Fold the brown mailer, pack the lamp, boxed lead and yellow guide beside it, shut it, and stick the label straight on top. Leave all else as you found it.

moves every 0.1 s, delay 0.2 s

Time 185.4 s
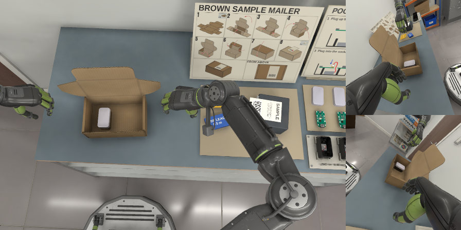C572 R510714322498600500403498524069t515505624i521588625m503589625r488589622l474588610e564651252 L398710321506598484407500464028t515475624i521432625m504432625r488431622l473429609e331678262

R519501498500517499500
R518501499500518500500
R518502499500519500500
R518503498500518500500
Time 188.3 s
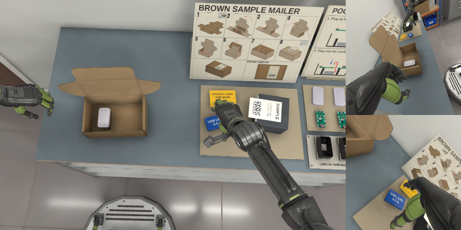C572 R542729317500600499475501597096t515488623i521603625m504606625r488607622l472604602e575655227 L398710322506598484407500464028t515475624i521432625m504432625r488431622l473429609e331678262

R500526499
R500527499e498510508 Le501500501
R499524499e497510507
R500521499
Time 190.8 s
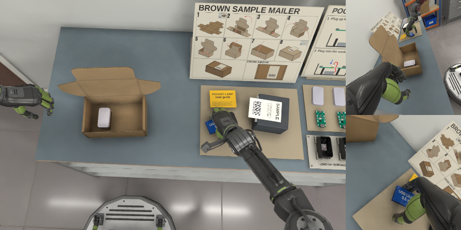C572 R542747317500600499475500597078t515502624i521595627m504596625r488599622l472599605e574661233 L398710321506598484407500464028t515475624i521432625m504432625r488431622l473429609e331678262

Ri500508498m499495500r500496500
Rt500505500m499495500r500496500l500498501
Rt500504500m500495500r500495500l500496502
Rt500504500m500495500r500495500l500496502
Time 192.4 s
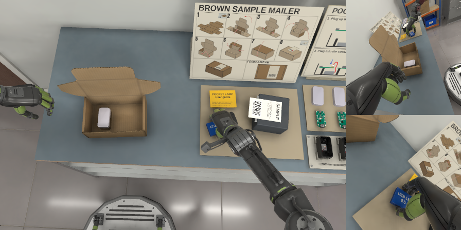C572 R542747317500600499475500597051t517522624i521594628m504582625r488587622l474586610e574661233 L398710321506598484407500464028t515475624i521432625m504432625r488431622l473429609e331678262

Rt499509498l499501499
Rt499510498i500499500m501489498r500498500l499502499
hold
R499492499500499499500t498511498
R499482499500497499500
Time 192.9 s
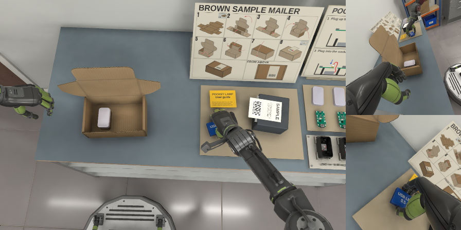C572 R542747317500600499475500597050t516521624i521591628m503581625r488585622l474583611e574661233 L398710321506598484407500464028t515475624i521432625m504432625r488431622l473429609e331678262

R499475499500492500500
R498472499500486500500
R497470499500483500500
R496468499500482500500
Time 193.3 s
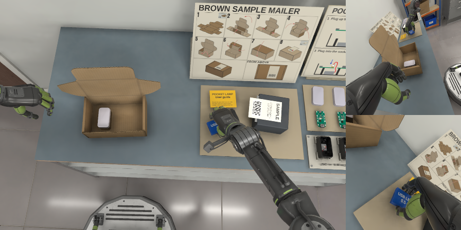C572 R542739317500600499466501594050t516521624i521591628m504581626r488584622l474583611e575659230 L398710321506598484407500464028t515475624i521432625m504432625r488431622l473429609e331678262

R494471499500482500500
R492476500500482500500
R489481501500482500500
R486484501500482500500
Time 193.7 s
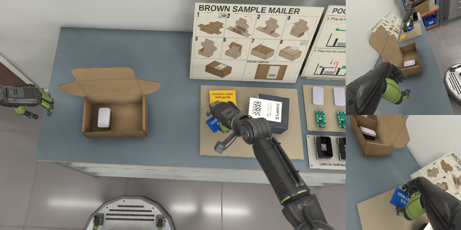C572 R540727317500600500442500582050t516521624i521591628m504581626r488584622l474583611e575657228 L398710321506598484407500464028t515475624i521432625m504432625r488431622l473429609e331678262

R483488501500482500500
R480491502500482500500
R478494502499482500500e492497520
R475496502499482500500e490495523
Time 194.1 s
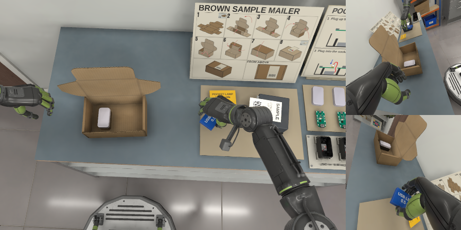C572 R533721318500600500422500563050t516521624i521591628m504581626r488584622l474583611e574657233 L398710322506598484407500464028t515475624i521432625m504432625r488431622l473429609e331678262

R474498503500483500500
R474499503500483500500t497510498m501488498l499503498
R473499503500482500500
R473499503500482500500
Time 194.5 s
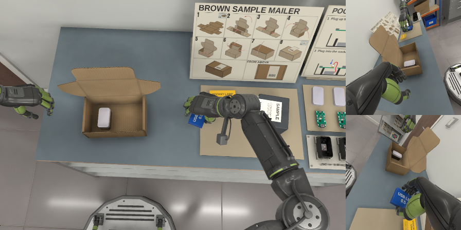C572 R523720319500600499408500539050t516521624i521591628m504581626r488584622l474583611e570655242 L398710322506598484407500464028t515475624i521432625m504432625r488431622l473429609e331678262

R466499503500486500500
R456499503500491500500e482498525
R449498503500494500500e479496527
R448498503501494500500e477497527
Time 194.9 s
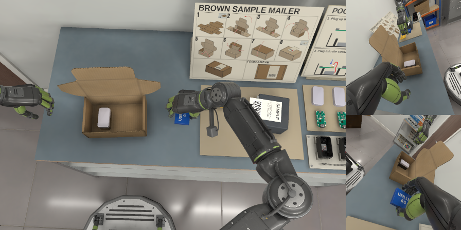C572 R509720321500600499401500516050t514521624i521591628m504581626r488584622l474583611e564656252 L398710322506598484407500464028t515475624i521432625m504432625r488431622l473429609e331678262

R449499503501494501500e475500527
R449499503500494501500t500511498l499503498e472500527
R449499503500495500500e470501526
R450501502501495500500e468502525
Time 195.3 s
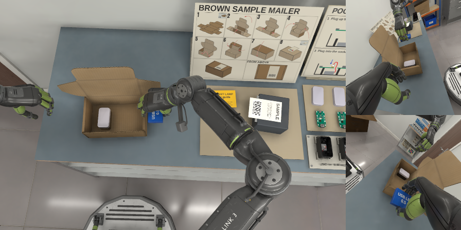C572 R486720323500600499400500507050t514521624i521591628m504581626r488584622l474583611e554655264 L398710321506598484407500464028t515475624i521432625m504432625r488431622l473429609e331678262

R455507501501495500500e470505521
R463513501500496501500e472509518
R477512500500498501500
R492506499
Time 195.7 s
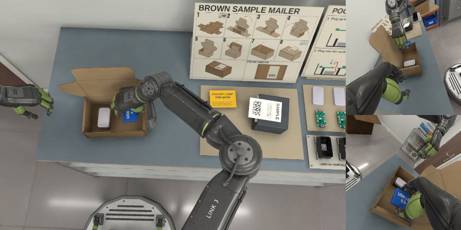C572 R464722324501600499400501499050t515521624i521591628m504581626r488584622l474582611e541656275 L398710322507598484407500464028t515475624i521432625m504432625r488431622l473429609e331678262

hold
R502498498
hold
hold
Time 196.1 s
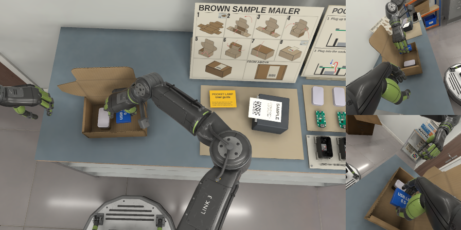C572 R460725325500600499400500498050t515521624i521591628m504581626r488584622l474582611e536658277 L398710321507598484407500464028t515475624i521432625m504432625r488431622l473429609e331678262

hold
R502499499
hold
hold
R501499499
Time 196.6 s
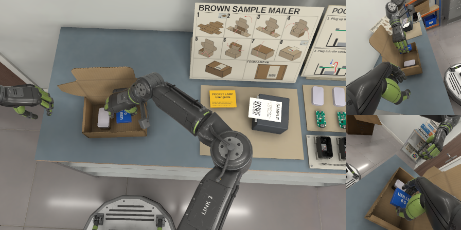C572 R461725325500600499400500498050t515521624i521591628m504581626r488584622l474582611e537658277 L398710322507598484407500464028t515475624i521432625m504432625r488431622l473429609e331678262

hold
R501504499 Le501504502
R500521499
R500536499
R500540499
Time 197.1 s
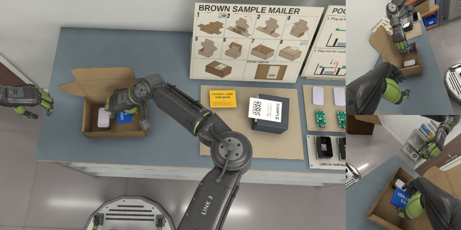C572 R461727325500600500400500498050t515521624i521591628m504581626r488584622l474583611e537658277 L398711322507598484407500464028t515475624i521432625m504432625r488431622l473429609e331678262

R501539499e492522502
R500530499e492515502
R500519498
R501508498
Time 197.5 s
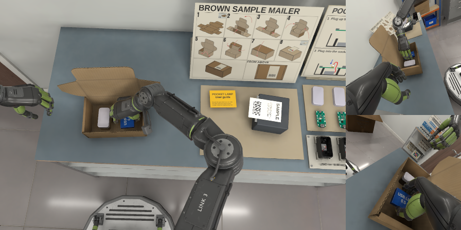C572 R461745325500600499400500498050t515521624i521591628m504581626r488584622l474583611e534669278 L398711322506598484407500464028t515475624i521432625m504432625r488431622l473429609e331679262

hold
hold
R501500499500500499500t499510499m500490498
Rt500505499m500495499l499502500
Rt500499500m500501500l500501500
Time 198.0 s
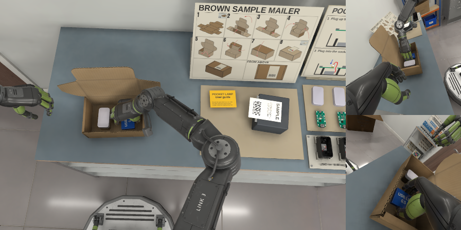C572 R461748325499600500400499498050t515520624i521591628m504581626r488584622l474583611e533671278 L398710321507598484407500464028t515475624i521432625m504432625r488431622l473429609e331679262

R501493499l500498500
R501483499
R500471499t500501500i500499500m500499500l500497500
R500464499i500496499l500497500
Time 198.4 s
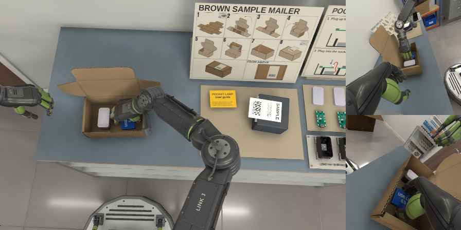C572 R461747325500600499400500498053t515519624i521591628m504583626r488584622l473583611e533671278 L398710322507598484407500464028t515475624i521432625m504432625r488431622l473429609e331679262

R500461499i500495499m500498500e505478499
R500461499t500501500i500493499e503478499
R501472499t500493500i500495499m500502500l500502500e502486500
R501488500t500491500i500497499l499505499
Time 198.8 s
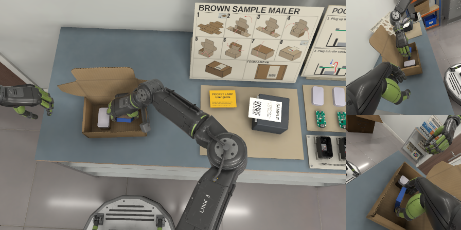C572 R461733325500600500400500498050t515519624i521586627m504582626r488584622l474579611e536663278 L398710322507598484407500464028t515475624i521432625m504432625r488431622l473429609e331679262

Rt500492500i500499499l499506499
R500499499i500501499
R500499498t500498500i500502499r500501500l500503499
R500511495500499502500t500498500i500503500m500501500l500502499
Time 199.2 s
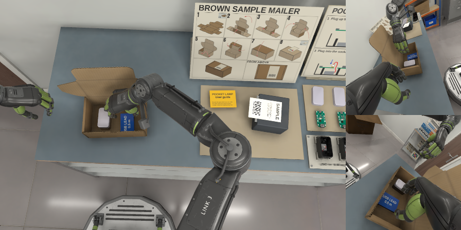C572 R461726325501600500400501498055t515512624i521581626m504583626r488584622l473583610e537659277 L398711322507598484407500464028t515475624i521432625m504432625r488431622l473429609e331679262

R501529490500498504500
R501539491e500526498
R501539495e495523500 L501499499
R500531498501500501500e494519501
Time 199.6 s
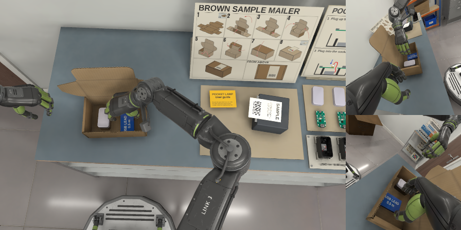C572 R460732323498600499400498496060t515510624i521584626m504584626r488585622l473586609e537664277 L398710321507598484407500464028t515475624i521432625m504432625r488431622l473429609e331679262

R500522498e495515501
R501511499e497506501
R501503499500500500500e497504501
Re499501500
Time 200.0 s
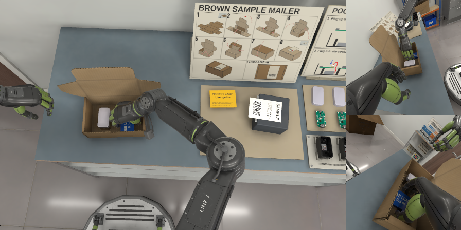C572 R460747322496600500400496496060t515509624i521584626m504584626r488585622l473587609e536672276 L398711322506598484407500464028t515475624i521432625m504432625r488431622l473429609e331679262

hold
hold
hold
hold
